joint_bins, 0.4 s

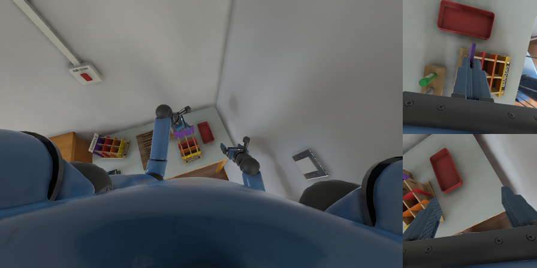R joints -11 -33 131 4 -55 -172, 376 -143 203, 66 19 -73, 10 -98 -16, 94. L joints -2 3 110 23 -100 123, 479 116 207, 17 -39 -91, -91 -41 0, 4. Torso joints 819. Base. Camera 92 4 924, 44 3 -90, 7 -100 0

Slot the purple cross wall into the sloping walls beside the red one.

128 128 128 128 128 128 255 128 125 113 127 145 121 0 128 128 128 128
